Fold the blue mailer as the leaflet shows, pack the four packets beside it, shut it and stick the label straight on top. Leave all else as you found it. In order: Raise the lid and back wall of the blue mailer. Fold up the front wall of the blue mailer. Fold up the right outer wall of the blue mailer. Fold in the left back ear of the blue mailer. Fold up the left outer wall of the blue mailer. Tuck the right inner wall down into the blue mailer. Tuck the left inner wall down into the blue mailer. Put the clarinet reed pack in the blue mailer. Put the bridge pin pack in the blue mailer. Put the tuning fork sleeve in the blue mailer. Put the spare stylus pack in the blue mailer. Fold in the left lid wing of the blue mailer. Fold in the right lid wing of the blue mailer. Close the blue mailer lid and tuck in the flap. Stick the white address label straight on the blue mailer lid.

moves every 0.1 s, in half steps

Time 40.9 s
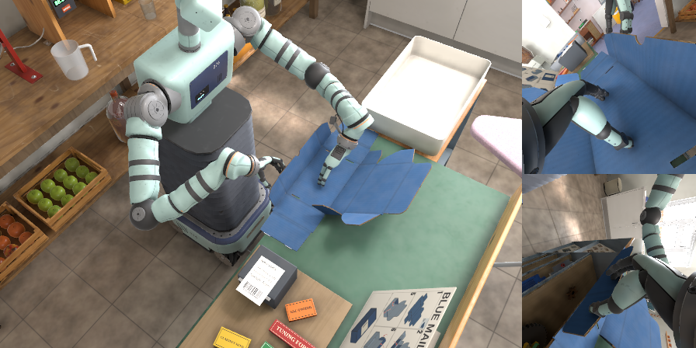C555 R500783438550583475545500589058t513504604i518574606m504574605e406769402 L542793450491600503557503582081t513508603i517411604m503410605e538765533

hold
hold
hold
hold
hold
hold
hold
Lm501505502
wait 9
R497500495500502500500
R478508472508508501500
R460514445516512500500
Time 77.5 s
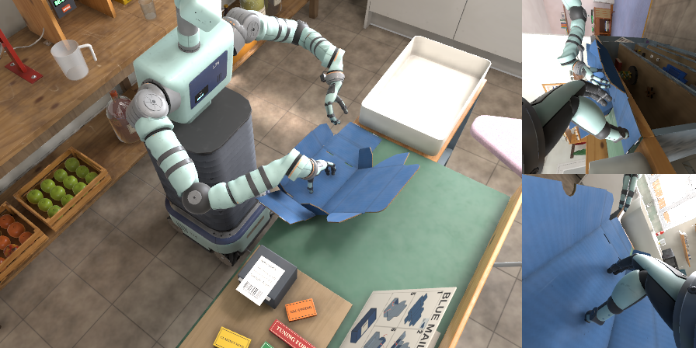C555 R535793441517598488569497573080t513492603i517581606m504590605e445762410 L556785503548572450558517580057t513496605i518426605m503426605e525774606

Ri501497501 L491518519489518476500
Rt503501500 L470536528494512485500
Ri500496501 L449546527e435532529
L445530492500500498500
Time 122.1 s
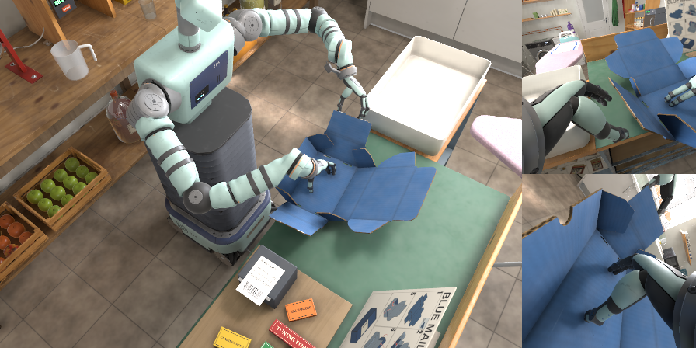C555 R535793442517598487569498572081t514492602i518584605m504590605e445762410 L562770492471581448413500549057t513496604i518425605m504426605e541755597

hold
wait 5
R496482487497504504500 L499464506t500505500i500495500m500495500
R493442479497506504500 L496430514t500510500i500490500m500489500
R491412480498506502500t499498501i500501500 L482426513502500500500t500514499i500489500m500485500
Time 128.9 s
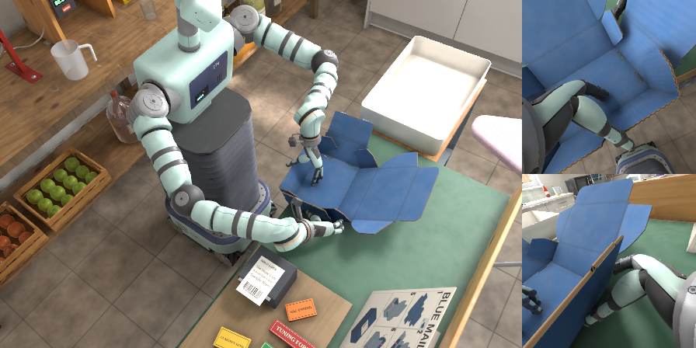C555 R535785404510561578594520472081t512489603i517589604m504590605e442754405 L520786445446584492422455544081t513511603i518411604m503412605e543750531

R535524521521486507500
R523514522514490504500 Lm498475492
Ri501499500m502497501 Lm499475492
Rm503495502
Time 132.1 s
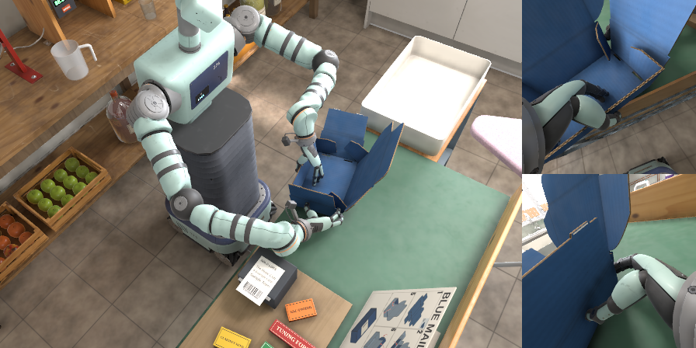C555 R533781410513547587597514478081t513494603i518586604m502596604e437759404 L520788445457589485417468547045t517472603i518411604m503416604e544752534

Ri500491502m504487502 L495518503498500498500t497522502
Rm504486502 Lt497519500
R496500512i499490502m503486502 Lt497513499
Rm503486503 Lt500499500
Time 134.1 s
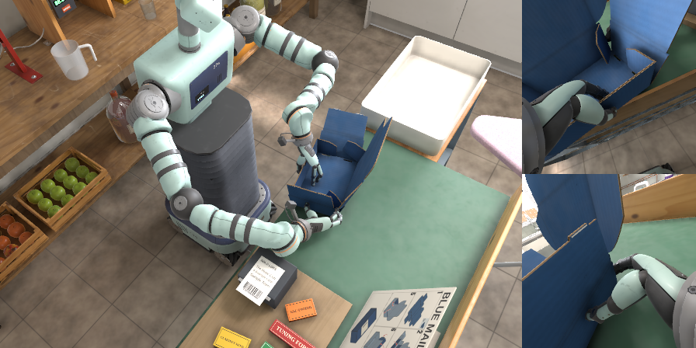C555 R533781410513547587597514478079t513494603i517582606m503590605e437759404 L519789446461590483416472547031t516457600i518411604m503415602e543752534

hold
hold
hold
hold
Rt502500500
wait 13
Rt502500500
hold
hold
hold
hold
hold
hold
Rt503500500
hold
hold
hold
hold
hold
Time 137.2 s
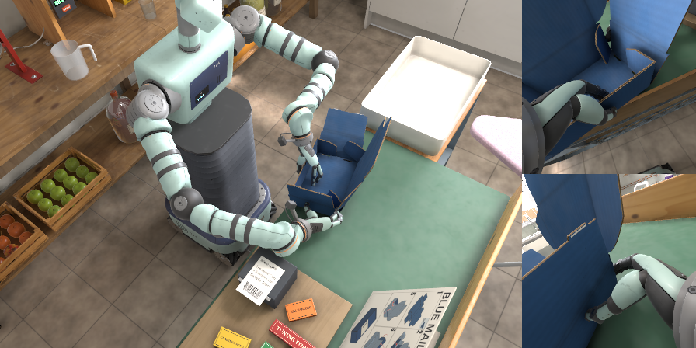C555 R533781410513547587597514478079t513494603i517581606m503590605e437759404 L519789446461590483416472547031t516457600i518411604m503415602e543752534

R508498515510494512500
R520494517519492521500t503500500
R521490521520496525500
R519488523518502527500i500495501m504488502e541486520
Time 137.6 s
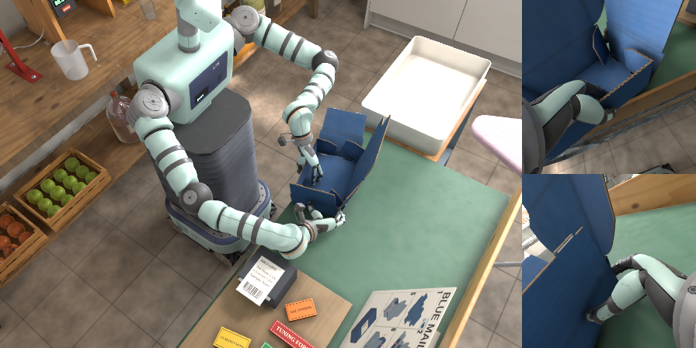C555 R536780410507538592594528481077t512493603i517578606m503588605e445755407 L519789446461590483416472547031t515456600i518411604m502414602e544752534

R513488522515508524500
R507490523511516522500
R503492523507522521500i499496500m503488502
R502492525503524519500i499496500
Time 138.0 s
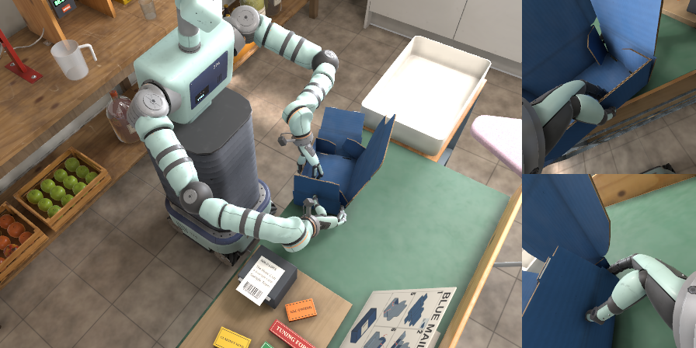C555 R538778412514533593585544471079t513493603i518579606m505590605e444755406 L519789446461591483416472546031t515456600i518411604m501414602e544752534

R504494527498526512500i498496500
R504498529491526507500
R503500531487528504500i498496501m501486502
R504502529486526500500m501486502
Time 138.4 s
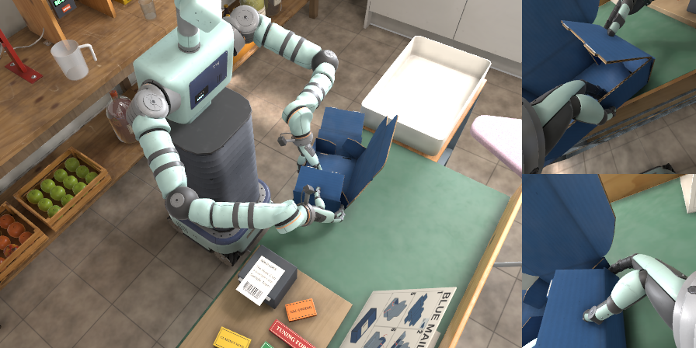C555 R539778415532541586573547451081t516492603i518580606m505591605e435753401 L519789446461591483416472546030t515455599i518411604m501414602e544752534

R500506526483516489500m501485502
R495512519481508479500
R492514513480502475500t498502500m498491500
R490514511482496475500t496501500m497492500
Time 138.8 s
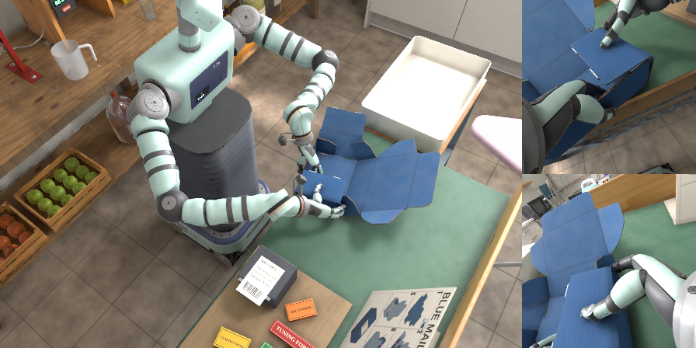C555 R540779417544547576574529439078t521493603i517584605m507585607e429755399 L519789446461590483416472547029t516455599i518411604m502414602e543752534

R491512507491488480500m498494500
R491510503498482488500t493500500i499489502m498495500
Ri500488502m498496500
R493504505498494498500m498497500
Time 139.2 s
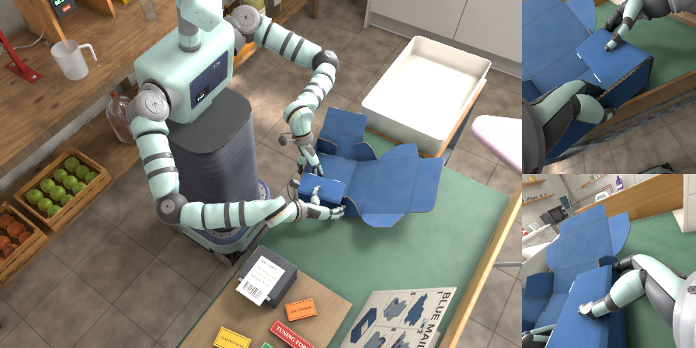C555 R539780417543545578581520444079t525494602i516586605m504585606e427760401 L520789446460590483416472547029t516454599i518411604m502414602e543752534

Rt488500500
Rt489500501i502488503m499498500
Rt487501501
Rm500500501
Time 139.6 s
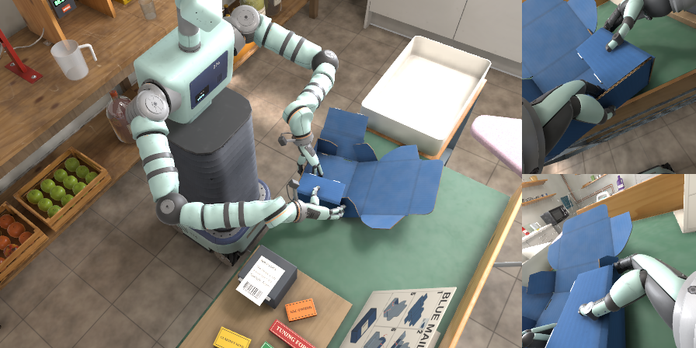C555 R539780416542545579581520445079t524495603i517587604m503586606e427760401 L519789446460590483416472547029t516454599i518411604m502413602e543753534

Rt486501500i501487503m500500501
Rt485501500m500501500
Rt484501500
Rt483501499m500501499
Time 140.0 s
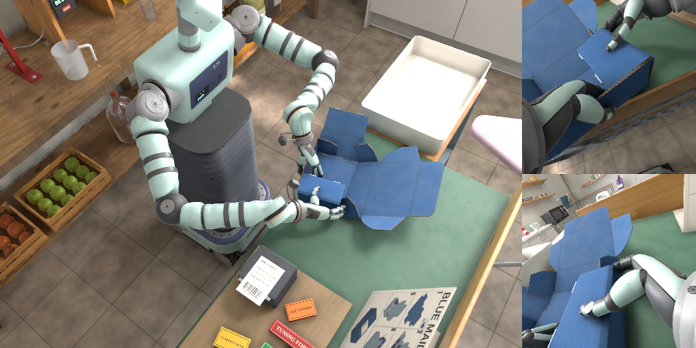C555 R539780416542545579581520445080t522495603i517587604m503587606e427760401 L519789446460590483416472547029t516454599i518411604m502413602e543753534

Rt482501499i501486503
Rt481501499m500501500
Rt481502499i502486503m500502500
Rt480502498
Rt480502498m501502500
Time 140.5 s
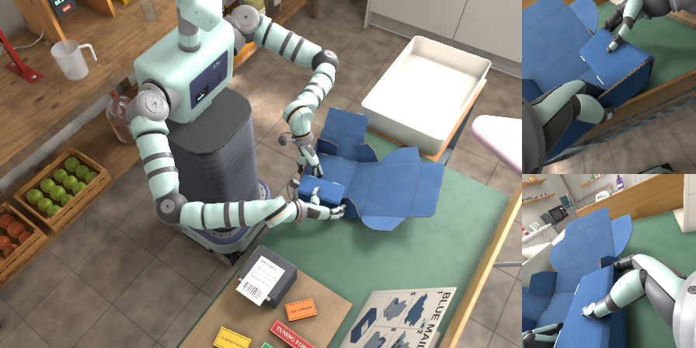C555 R539780417542545579581520445080t519495603i518587605m503589606e427759401 L519789446460590483416472547029t516454599i518411604m502413602e543753534

Rt479502498i501487503
Rt478502498
hold
Rt478503497i500487503
Rt477503497
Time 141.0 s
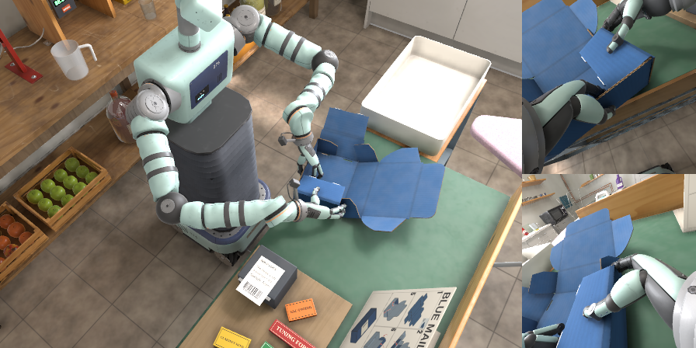C555 R539780417542544579581521445081t517496604i518587604m504590605e428759401 L519789446460590483416472547029t516454599i518411604m502413602e543753534

Rt476503496m500500499
hold
Rt476503496
Rt476503496
Rm500500501
Rt476502496
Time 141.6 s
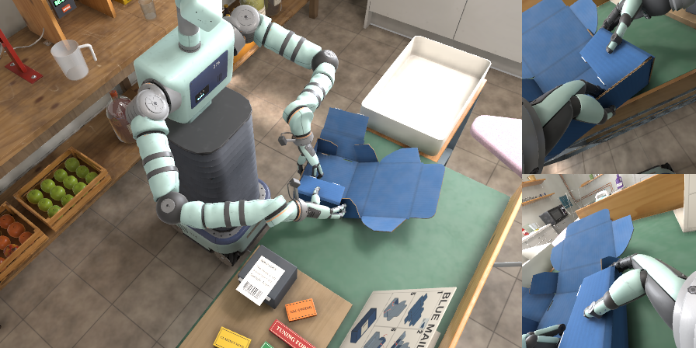C555 R539780417543544579581521445080t516496604i518588604m504590605e428759401 L519789446460590483416472547029t516454599i518411604m502413602e543753534

hold
Rt478501496m500499500
hold
Rt481501496i500487503
Rt480501496
Rt483500497
hold
Rt484500497
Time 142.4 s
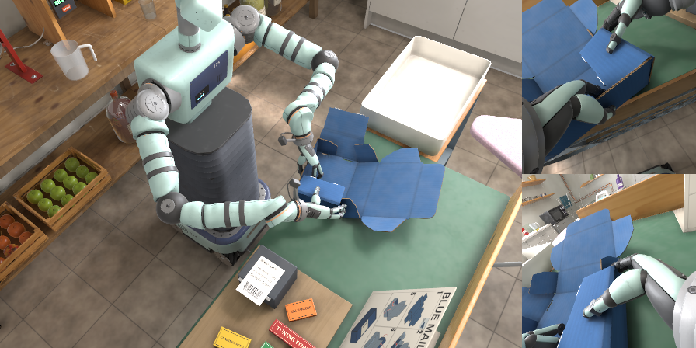C555 R539780417542545579581521445080t517496604i518587604m504589605e428759401 L519789446460590483416472547029t516454599i518411604m502413602e543753534

hold
Rt485499497
Rt486499498i499487503
Rt488499498
Rt489499498
Rt490499498
Rt491499498
Rt492499499
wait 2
R495506505
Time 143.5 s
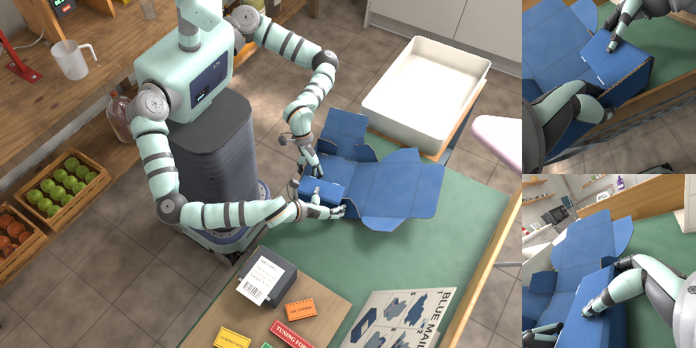C555 R539780417542545579581519445081t519495604i518588604m504589605e427760401 L519789446460590483416472547029t516454599i518411604m502413602e543753534

hold
hold
Ri499486503
hold
hold
hold
hold
hold
hold
Rm500501500
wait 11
Rm499500500
hold
hold
hold
Rm501500500
hold
hold
R488494488 L502516498
R480484469 L502518498
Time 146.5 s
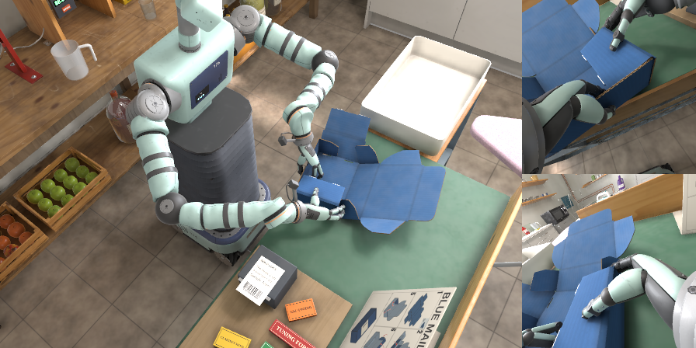C555 R538779415542545579582519445081t518494603i517585605m504590605e427759400 L519789446461590483416472547029t516453598i518411604m504412602e543753534

R478482456 L500520498
R479486450t493501499
R481494449t495501499 L500520498
R484502447t495502500
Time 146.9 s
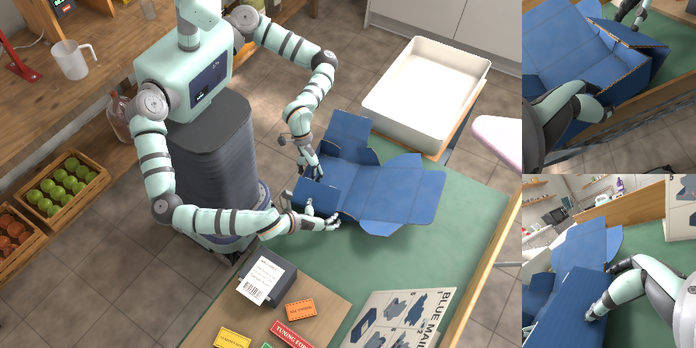C555 R533776404542545579582519446078t513492602i517576607m504590605e425758399 L519789446461591483416473547027t517451597i518411604m504410602e543753534

R488506446t497502500i500498500
R488508446t499502500i499500500
R486508447t500499501i500509499
R487508454t500496501i501513498
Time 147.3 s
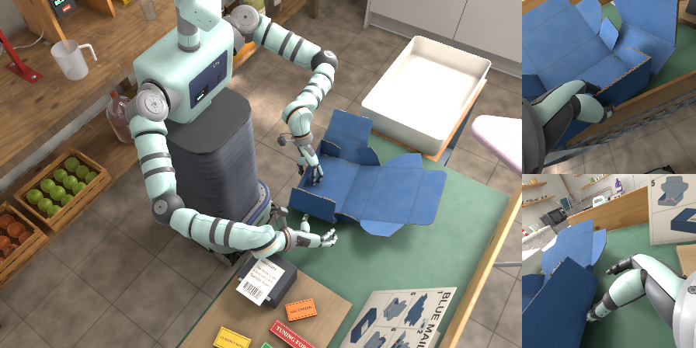C555 R530778393542545579582519446079t511493603i517580607m504590605e425759400 L519789446462591482416473547027t517450597i518411604m504410601e543753534

R492504473i501511497
Ri501506498
R502500498t502499500
hold
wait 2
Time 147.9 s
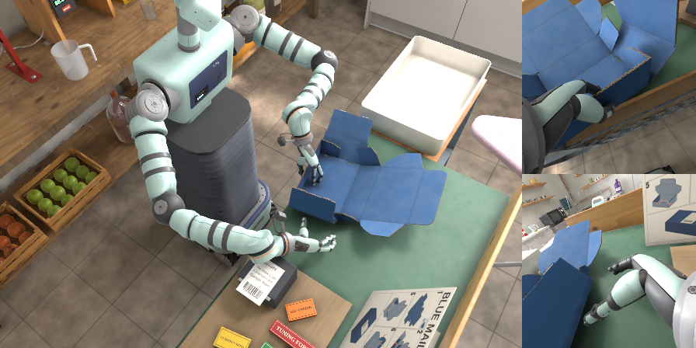C555 R529778391542545579582519446081t512490603i518586605m504590605e425759400 L519789446462591482416473547027t517450597i518411604m504410601e543753534

R505502497i500503499
hold
hold
hold
L500520502
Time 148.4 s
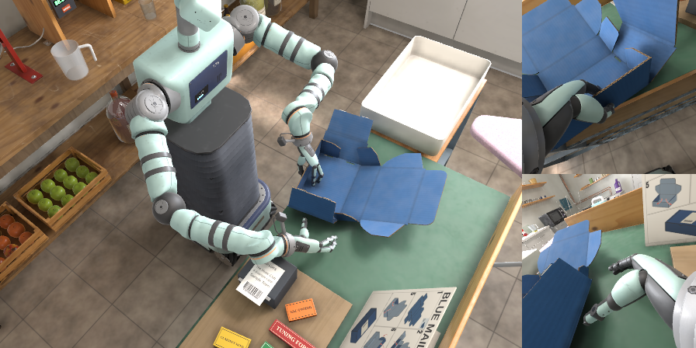C555 R529778390542545579582519446081t513490603i518588605m504590605e426759400 L519789446462591482416473547027t517450597i518411604m504410601e543753534

R497500504 L495520503 B503500500
R493500509 L491520509 B506500500
R491504509 L488520510 B509500499
R486502512 L484520514 B512500499
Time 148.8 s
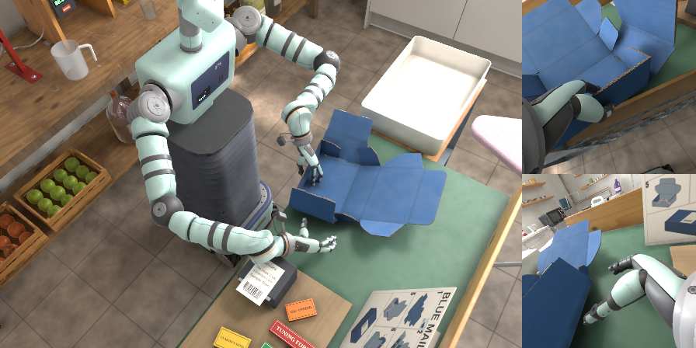C555 R529779390542546578582518445081t513490603i518588605m504590605e425759398 L519789446462591482416474547026t517449596i518411604m504409601e545753533

R484500514 L481520515 B513500500
R483500516 L481520515 B513500500
R483498516e473494492 L481520515 B513500499
R486500514 L484518514 B512500499
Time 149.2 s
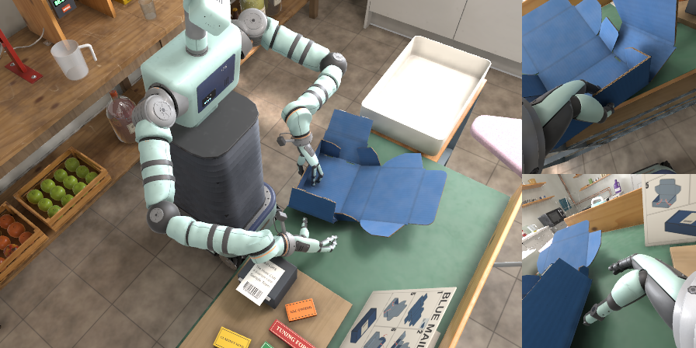C555 R530778390542546578581518445081t513490603i518588605m504590605e423759393 L519789446462591482416474547027t517449596i518411604m505409601e551753530

R488502510 L488518510 B510500499
R491500507 L493520509 B507500500
L493518507 B504500500
hold
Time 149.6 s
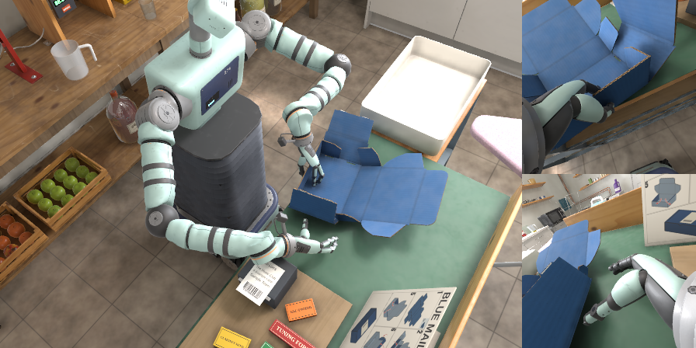C555 R530779390542545578582519445081t513490603i518588605m504590605e422759391 L520789445462591482416474547026t517449596i518411604m505409601e554753529

hold
hold
hold
hold
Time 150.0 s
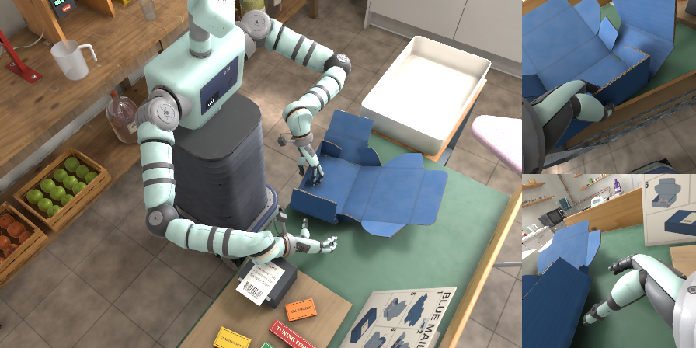C555 R530779390542545578582519445081t513490603i518588605m504590605e422759391 L520789445462591483416474548026t518448596i518411604m505408601e554753529

R519510507494492501500 L502500500500500500500
R536522516490484502500
R540526518488480502500 Lt499494495
R537522520488480502500 Lt499496497
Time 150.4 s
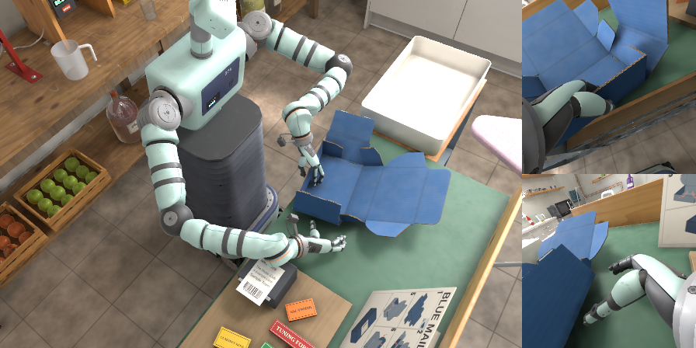C555 R537784392532552580588516455081t513490603i518588605m504590605e431760393 L520789445464591482415476548023t518444593i518411604m504406602e554752528

R537522522488480502500 Lm498500502
R537522522488480502500
R535516523491478503500
R530508527497474508500 Lt500497498m498501501
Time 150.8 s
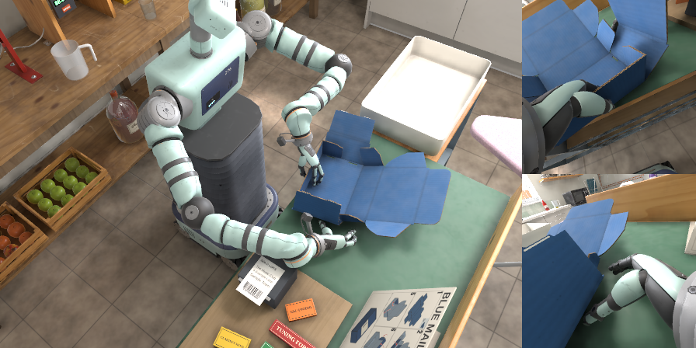C555 R544788397517557580594515470081t513490603i518588605m504590605e445760397 L520789445463591482416476548023t518444592i518411604m504405603e554752529

R524500530502472512500
R519494533508472515500
R507486537510482516500
R494478538508492511500
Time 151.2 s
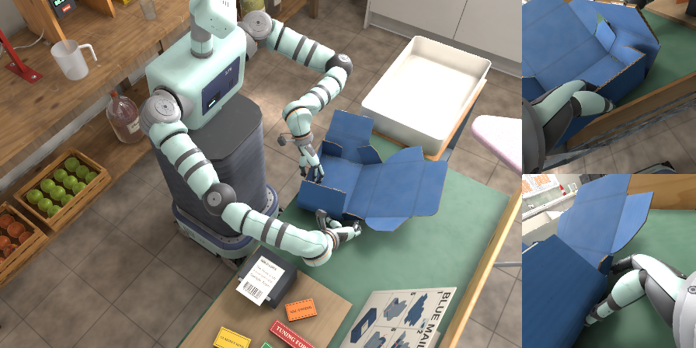C555 R547787404497553585595527487081t512490603i517590604m504590605e461754404 L520789445463591482416476548023t518444593i518411604m503406603e554752528

R479474531508498501500t501500500
R468474527510502489500t502500500
R460480526509504479500i502498501
R458484524508502477500
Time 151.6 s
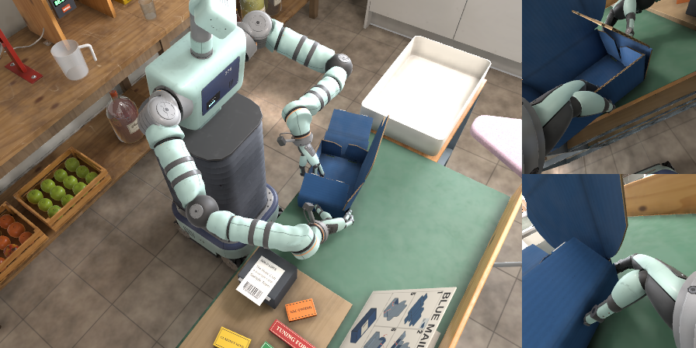C555 R540782409503548588597518486081t512490603i516591603m504591605e448760399 L520789445464591482415476548023t518444593i518411604m503406603e554752529

R471490516504500484500i503497501
Ri503496502
Rm500497501
Ri501495502 Lm498498501
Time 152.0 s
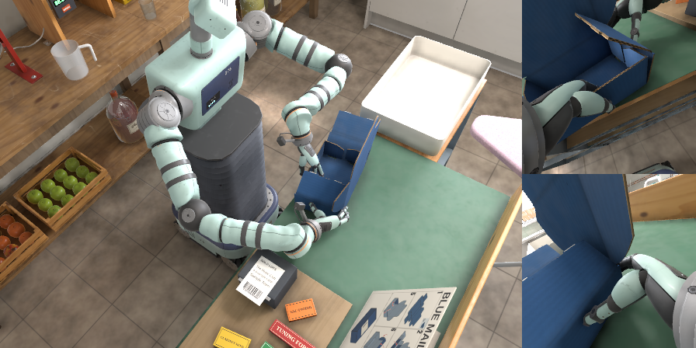C555 R538782411506547588598514486081t512489603i519591603m504590605e442763398 L520789445463591482416475548023t517444593i518411604m504407604e554752529

hold
R499498504502500502500
R505494505508500511500i501494502
R510492503517500521500i500494502
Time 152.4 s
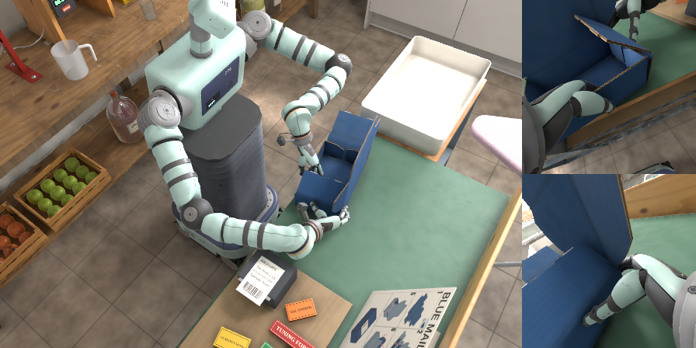C555 R538781411503543590597520487081t512489603i519589604m503590606e444762398 L520789445463591482416476548023t517444593i518411604m503407604e554752529

R512490504520504525500
R512490504518508525500t502502500
R507490505515514524500m500499500
R505490509509520524500
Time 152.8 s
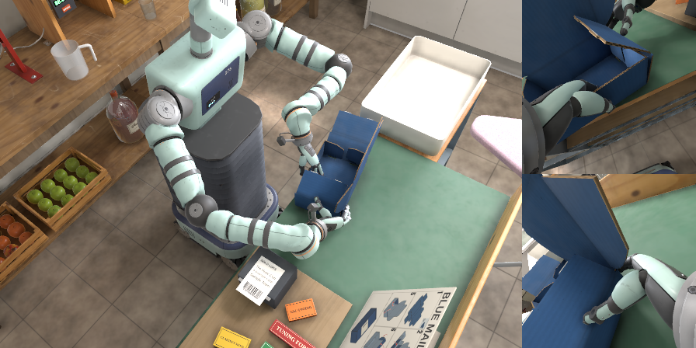C555 R540779411504531595590540483081t514490603i519587605m503590605e448759398 L520789445463591482416476548023t517444593i518411604m504407604e554752529

R502492510505526521500i500499500
R502492510502528516500t500502501i499500500m500498500e470484481
R502494512496530512500t500503501i499501500
R502496514489530506500t500504501
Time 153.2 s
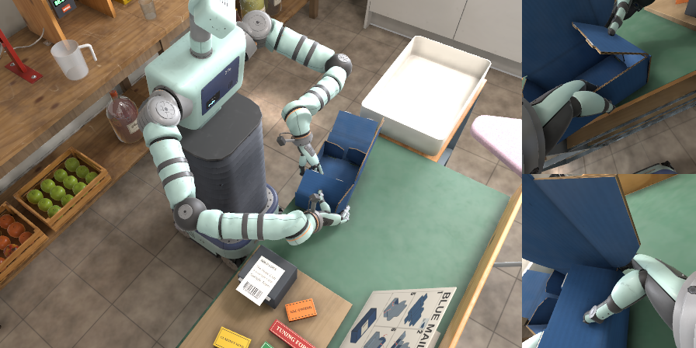C555 R542778414521534592580549464081t514491603i518588605m504591605e441756394 L520789445463591482416476548023t517444593i518411604m504407604e554752529

R502498516486530502500i500501500
R500500516484528500500t500503501m500497500
R498502516481520489500
R496506514479510479500t499502500
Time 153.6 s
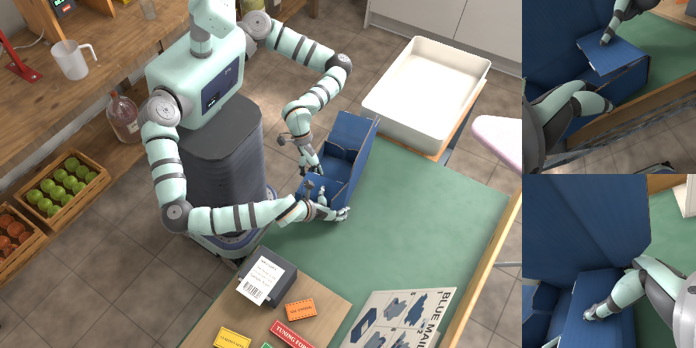C555 R542779416538543582574539445081t515493604i518591604m504588605e434752391 L520789445463591482416476548023t517445593i518411604m503407604e554752529

R494510511480502475500
R494512511480496475500t498500499i499497501m500501500
R495510507487490480500t497500499
R495508503496484489500i499494502m500502500
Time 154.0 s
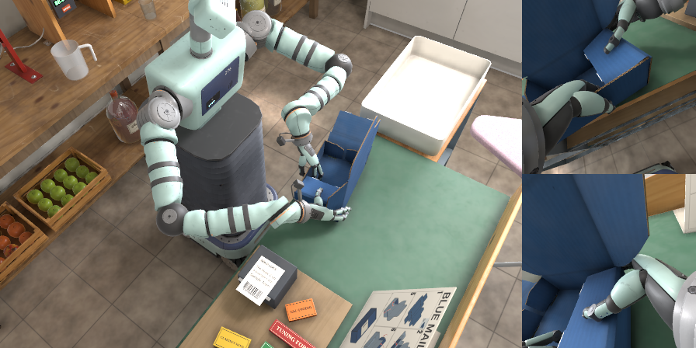C555 R541780416542545579581521445081t518494603i518593603m504589605e430757391 L520789445464591482416476548023t517445594i518411604m503408604e554752529

R497506504499488494500t494500499i499493502
R497504504t492500500i499493503
R497504506498498500500i499493502
Rt491501500i499494502
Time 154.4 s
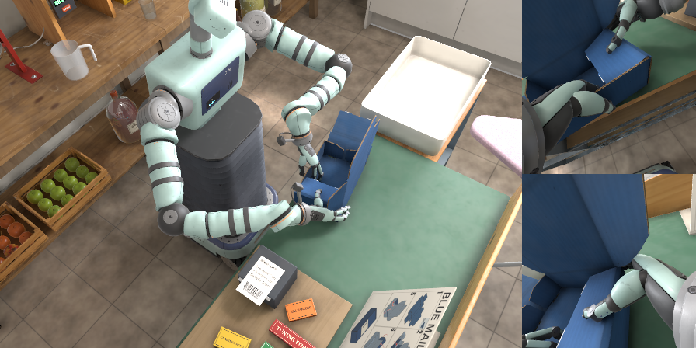C555 R541780416540544581583520448081t517494603i518589604m504590605e430758392 L520789445463591482416476548023t517445594i518411604m503408604e554752529

Rt490501499
Rt490500499
Rt490500499
Rt490500499i499494502
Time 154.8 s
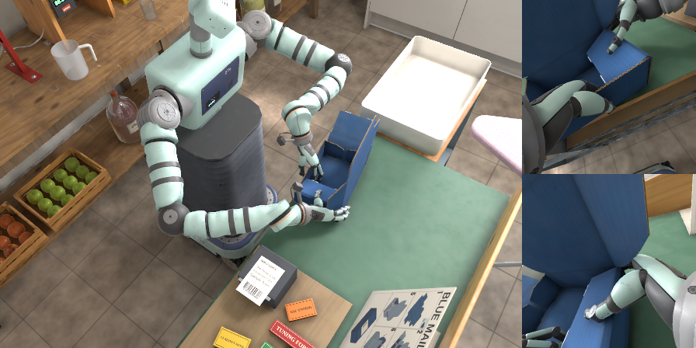C555 R541780416540544581583520448081t515495603i518590604m504590605e430758392 L520789445463591482416476548023t517445594i518411604m503408604e554752529

Rt490500499
hold
hold
Ri499493502
Rt490500499
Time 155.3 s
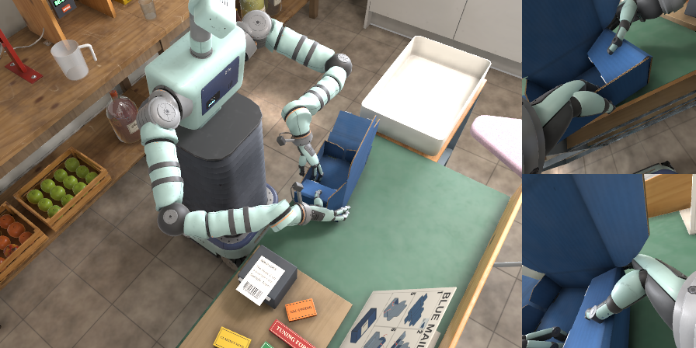C555 R541780416540544581583520448081t514495603i518589604m504590605e430758392 L520789445463591482416476548023t517445594i518411604m503408604e554752529

hold
hold
hold
Ri499497500
